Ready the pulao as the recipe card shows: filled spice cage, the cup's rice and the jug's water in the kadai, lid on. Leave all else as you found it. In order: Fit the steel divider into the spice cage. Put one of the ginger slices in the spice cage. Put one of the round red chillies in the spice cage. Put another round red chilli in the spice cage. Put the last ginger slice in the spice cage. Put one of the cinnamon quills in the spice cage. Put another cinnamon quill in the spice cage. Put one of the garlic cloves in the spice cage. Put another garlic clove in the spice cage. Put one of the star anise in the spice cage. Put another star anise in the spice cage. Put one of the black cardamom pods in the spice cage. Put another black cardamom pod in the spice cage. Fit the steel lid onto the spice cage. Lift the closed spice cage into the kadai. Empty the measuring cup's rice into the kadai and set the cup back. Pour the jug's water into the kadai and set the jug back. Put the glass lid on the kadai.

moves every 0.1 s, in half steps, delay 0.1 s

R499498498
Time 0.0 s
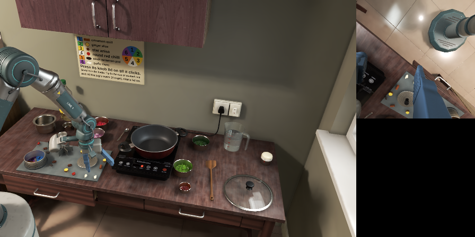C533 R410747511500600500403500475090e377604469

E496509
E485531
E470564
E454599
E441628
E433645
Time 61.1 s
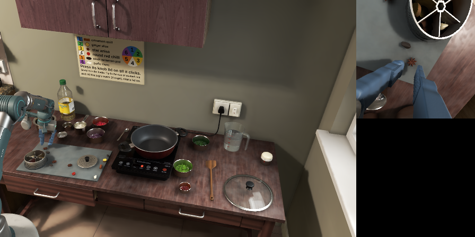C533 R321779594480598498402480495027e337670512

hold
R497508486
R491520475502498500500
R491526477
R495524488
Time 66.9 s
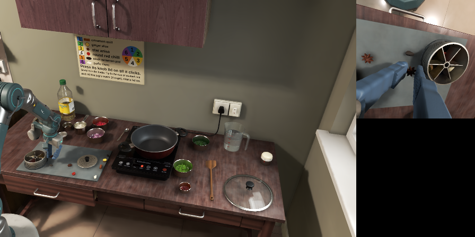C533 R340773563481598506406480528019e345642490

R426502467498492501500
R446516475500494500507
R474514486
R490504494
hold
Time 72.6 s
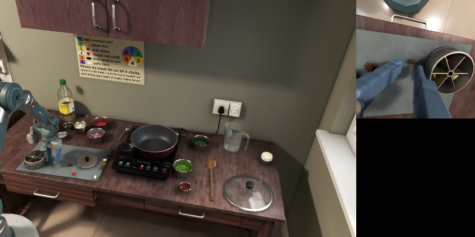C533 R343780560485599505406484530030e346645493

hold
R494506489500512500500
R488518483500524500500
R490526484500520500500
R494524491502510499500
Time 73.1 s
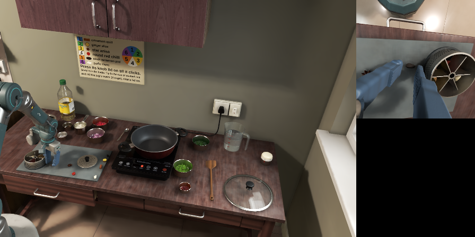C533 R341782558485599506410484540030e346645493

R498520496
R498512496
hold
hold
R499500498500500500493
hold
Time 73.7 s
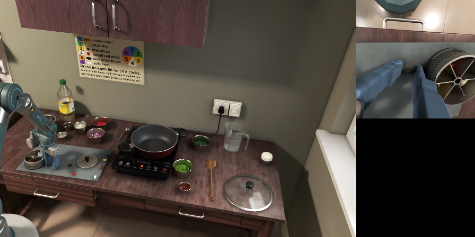C533 R341786557486599507410484541030e345647495

hold
hold
hold
hold
R499480498
R499456498
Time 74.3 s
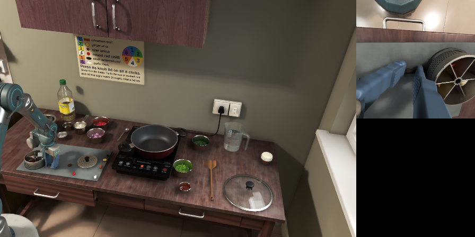C533 R341785557486599507410484542023e345647494

R499430498
R497420497
R478440499500496500500
R450468501498494501500
R417492505497490499500
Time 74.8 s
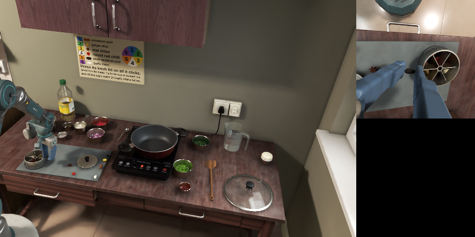C533 R338771557486599507410484540023e344639487

R396496506500486500500
R392498506500486500500
R405498504501488502500
R437510503501492502500
R470518499501496502506
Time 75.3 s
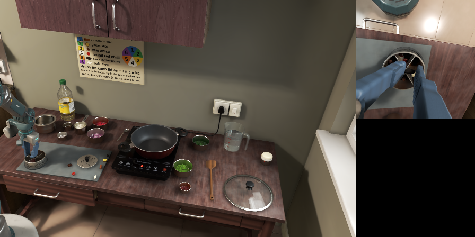C533 R313772559486599505406485530023e331641489

R493514498
hold
hold
hold
hold
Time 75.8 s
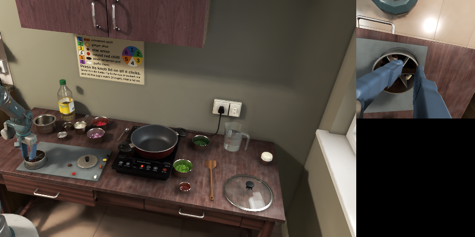C533 R312774559485599505406484530029e331642490

hold
hold
R501480502499498498500
R507462508501496496505
R520446530498490488500
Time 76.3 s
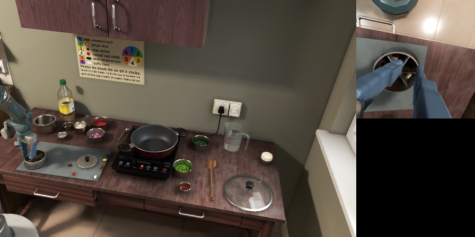C533 R313770560486599504405485528029e331641488

R533444547496486480500
R535462553494484479500
R528482540496486483500
R514496519498492490500
R505496505
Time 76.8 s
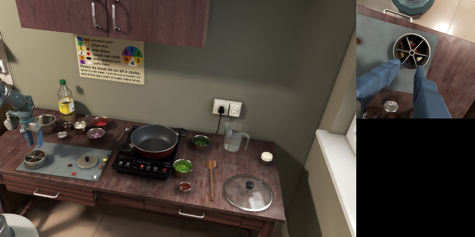C533 R320763570500600500402500518034e330645492

hold
R500498498
hold
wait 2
R524500498
R552504497
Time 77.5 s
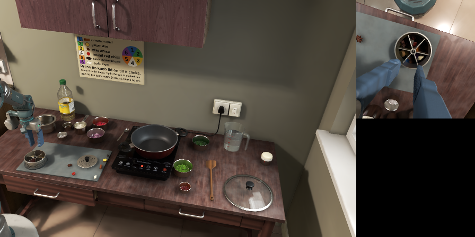C533 R320763570500600500402500518034e330645492

R591510498500500502500
R615512498501500504500
R630516498501500506500
R631516495501500504500
R631514495501500504500
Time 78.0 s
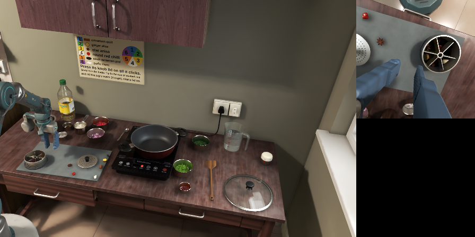C533 R346767570496600501402496517034e345646494

R630512498501500504500
R630514498
R625516497500500502500
R601520497
R571524498502500502500
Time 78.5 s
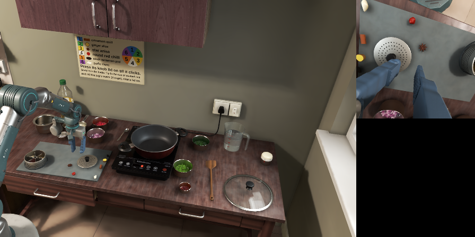C533 R379771570492600501402492517034e363652496

R534516498
R512504498
hold
hold
hold
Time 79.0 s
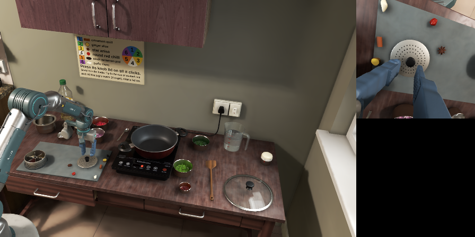C533 R386774570492600502402492517034e366654496

hold
R496508489
R495518481
R495528483
R496532490
R497532496
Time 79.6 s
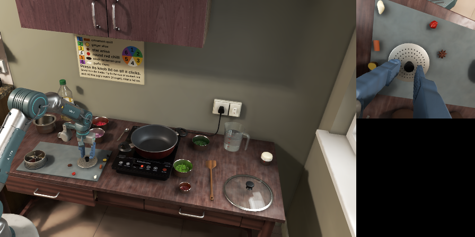C533 R385778568492600502402492517034e366654496

R500524498500500500474
R504512497
R505504495
R504498497
R502496498
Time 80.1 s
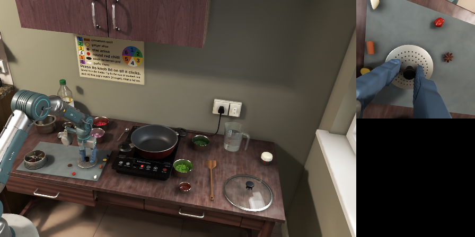C533 R386784568492600502402492517034e367657498

hold
hold
hold
hold
R500478498
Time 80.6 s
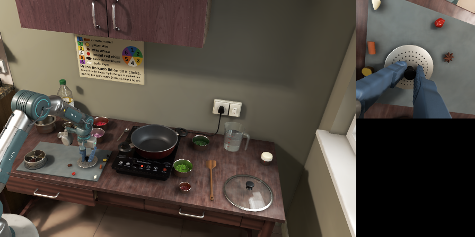C533 R386783568492600502402492517021e367657498

R498456498
R493428497
R483420495
R452438494
R417470492
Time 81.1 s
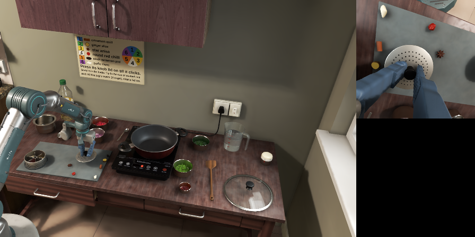C533 R384770567492600502402492517021e363649493

R391492491
R381496490
R378496489
R378496489
R378496489
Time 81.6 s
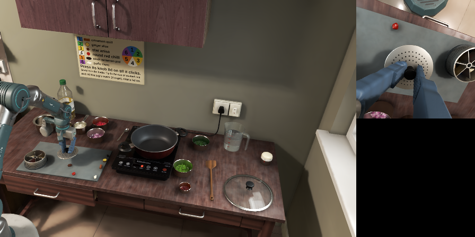C533 R356768565493600502402493517021e348643491

R378496489
R378496489
R383498490
R407506490
R436512493
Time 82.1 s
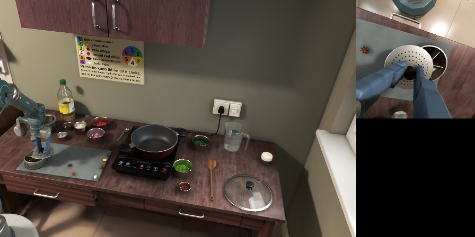C533 R328768563493600502402493517021e336642490

R469510495
R489502498
hold
hold
hold
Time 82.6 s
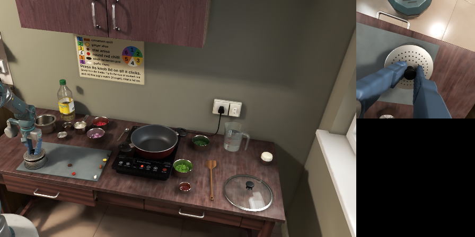C533 R320770562492600501402492517021e332643490

hold
R500502498501500506500
R500508498502500512500
R502512498502500510500
R502510498
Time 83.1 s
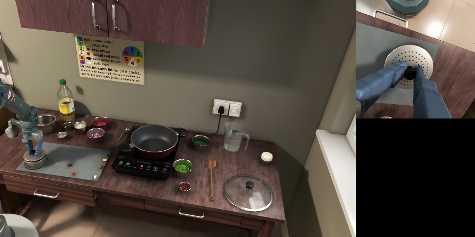C533 R320772562487599502402486517021e334643491

R500508498502500502500
R500506498
hold
R502500498
hold
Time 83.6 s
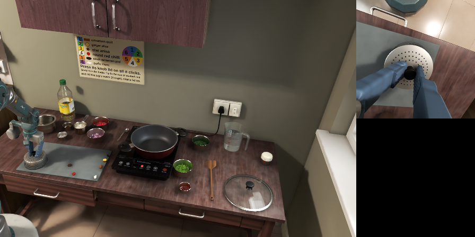C533 R320774562486599503403486517020e334644492

hold
R501502496
R501506496
R502512498
R502518498
R502522498
R501524496
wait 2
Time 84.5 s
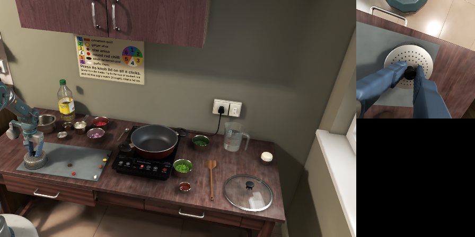C533 R320774562486599504403486517020e334644492

R501526496
R501528496
R501532496
R503536495
R503538495
R503540495
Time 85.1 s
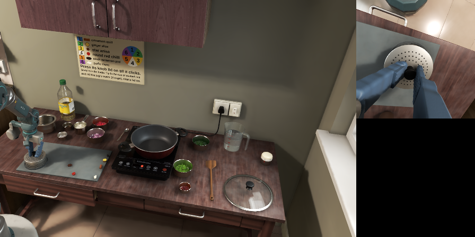C533 R319774562486599504403486517020e334645492

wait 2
R503532495
R503522495
R503506495
R503490495
R503472495
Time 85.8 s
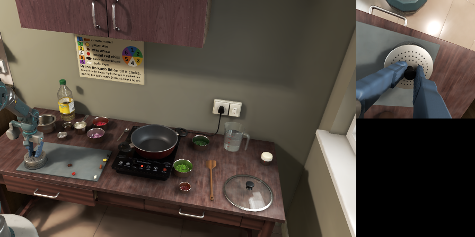C533 R319774562486599503403486517020e334644492

R503456495
R503456495
R499470496
R498484498
hold
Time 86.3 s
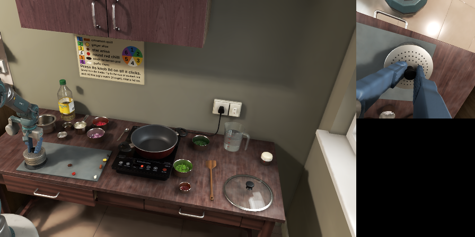C533 R320767562486599503403486517020e334641488

R500494498
hold
hold
R500476498
R504450497
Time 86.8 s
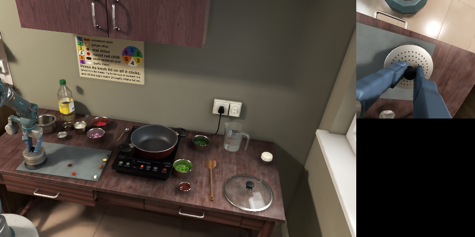C533 R320765562486599503403485517020e334640487

R517416495
R537394490
R568380480
R597382473
R612400468
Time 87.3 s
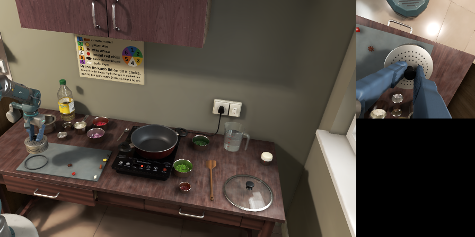C533 R332740559485599504403485517020e340630473

R614426468498500498500
R614460468
R615484470
R614496468
R614498468
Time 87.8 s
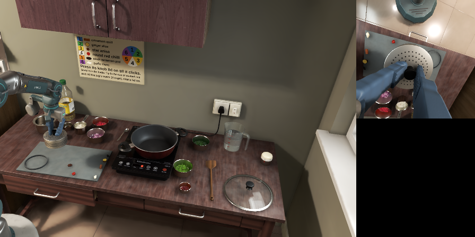C533 R359730552485599503403485517020e348627467

R614498466
R612498468
R612496468
R612496468
R612498466
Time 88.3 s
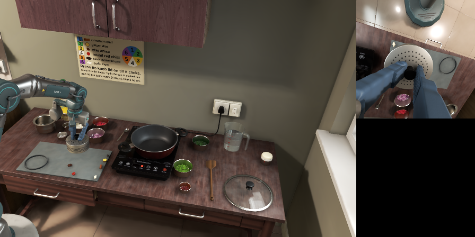C533 R391730544485599503403485517020e361628465

R608498469
R587498475
R560496482
R529496491
R509496494
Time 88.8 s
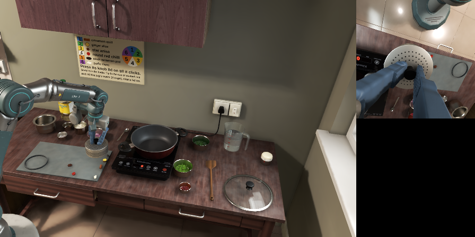C533 R410730539486599503403485517020e369631465

hold
hold
hold
B500497500
B502490500
B503479500
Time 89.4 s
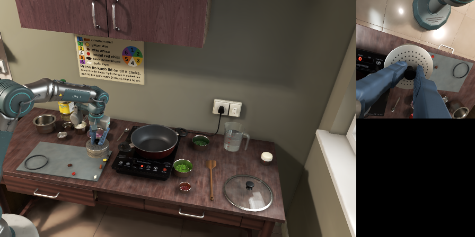C533 R410731539486599503402486517020e370631465

B505467500
B507457501
B508449501
B509442500
B510436500
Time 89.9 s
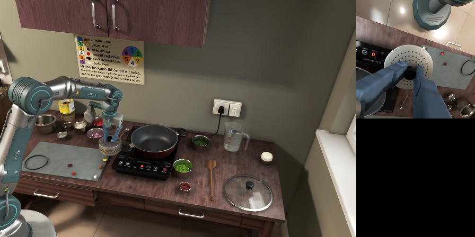C533 R427731546486599503402486517020e386631472

B511432500
B511430501
B511429501
B510431500
B510434500
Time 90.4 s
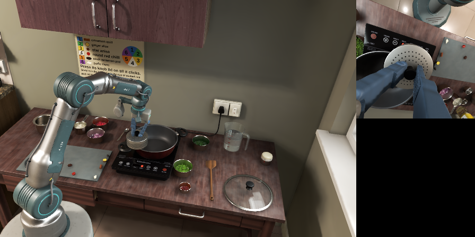C533 R458731560486599503402486517020e418631486

B509440500
B508446501
B507455500
B506464500
B504474500
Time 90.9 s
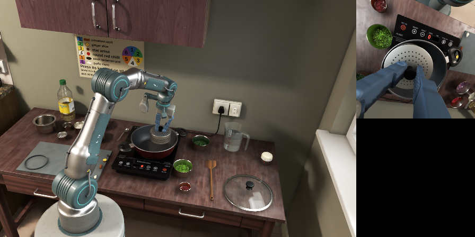C533 R486731572486599503402486517020e445630498

B502485500
hold
hold
hold
hold
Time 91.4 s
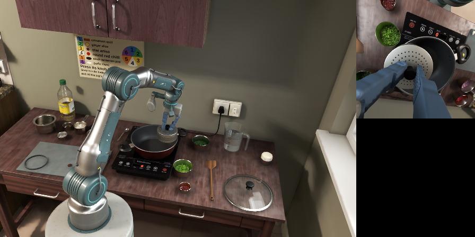C533 R492730575486599503402486517020e452630500

hold
hold
hold
R486496511
R468498526
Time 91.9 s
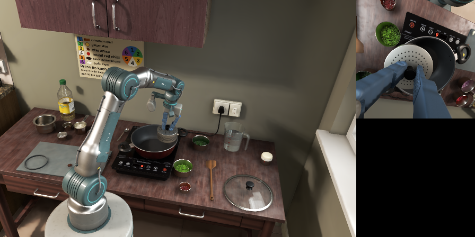C533 R493731575486599503402486517020e452631501

R445510548
R431526560
R433552560
R447572546
R469584523
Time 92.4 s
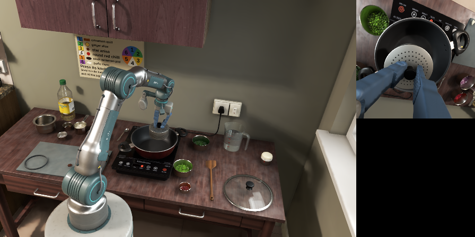C533 R480737587486599502402486517020e449634509

R487584506
R498570498
R499552496
R499530496
R499518496
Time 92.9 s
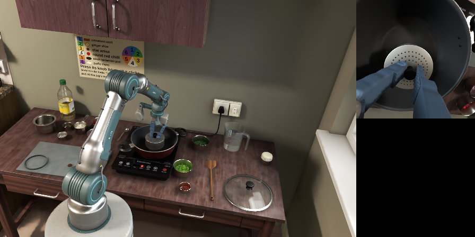C533 R476757590486599503402486517020e451640517

R500508498
R500504498500500500514
hold
R497500496
hold
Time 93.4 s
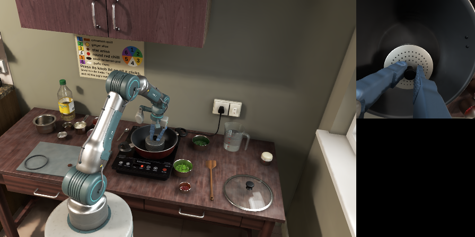C533 R476760590486599503402486517023e451642518

hold
hold
R495496497
R493488497
R494460499
R498430498
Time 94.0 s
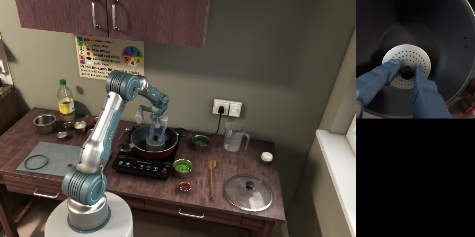C533 R475759590486599502402486517035e450640517

R500404498
R500394498500504498540
R504390499497520494540
R508396501496538491540
R515422503493554487540
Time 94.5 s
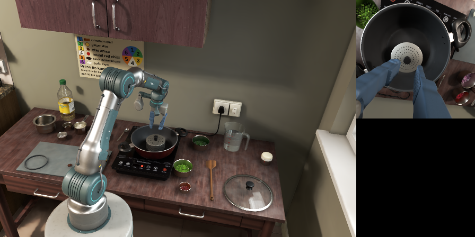C533 R476737591488599503403488522037e447634510

R516450503493562485532
R512478503493554488500
R507490500495538491500
R504498499498520494500
hold
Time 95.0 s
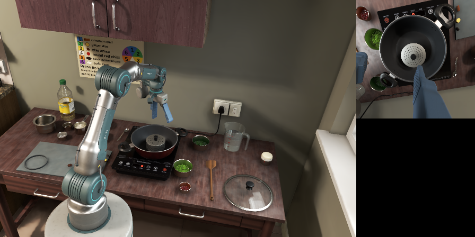C533 R479725592499600500423500564090e444632508

hold
hold
R480504501495488497500
R456512506491474492500
R424524515483458485500
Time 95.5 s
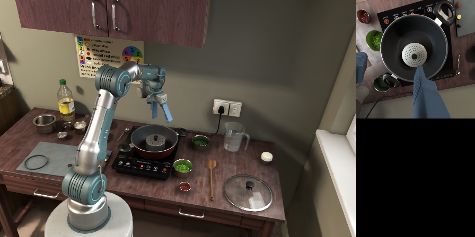C533 R479726592501600499422501563090e443633509

R404532520477444482500
R392536526473436479500
R391538526474436477500
R390536526474436477500
R391536525475436479500
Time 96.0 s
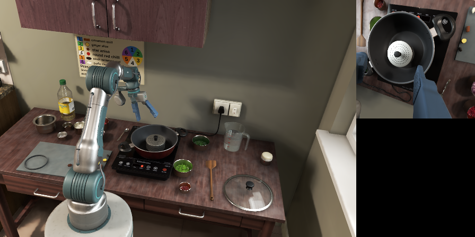C533 R455735598521596485405524518090e430638520

R390536527474436481500
R390536527474436480500
R390536528474436479500
R389536528474436478500
R390534530474438478500
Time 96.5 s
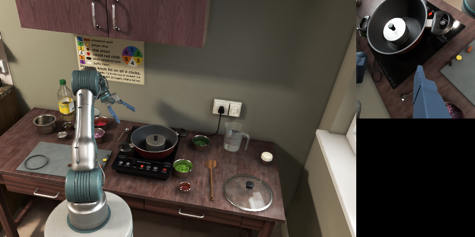C533 R424745606552584484422539451090e405651532

R391536531474438479500
R390536532475436480500
R390536532475436481500
R389536531476436479500
R390536532475436479500
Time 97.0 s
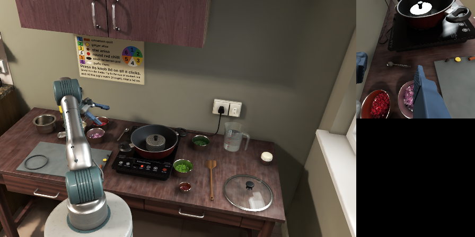C533 R396755614571570502470533410090e383666537

R389536533475436478500
R388536534473436479500
R389538535474436480500
R393536534476438481500
R416528526481450485500
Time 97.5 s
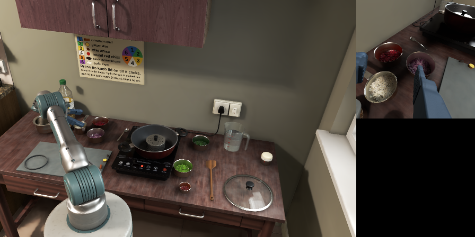C533 R369764622575560526523513404090e368680536

R442518519488464489500
R474506511495480496500
hold
R503498499
hold
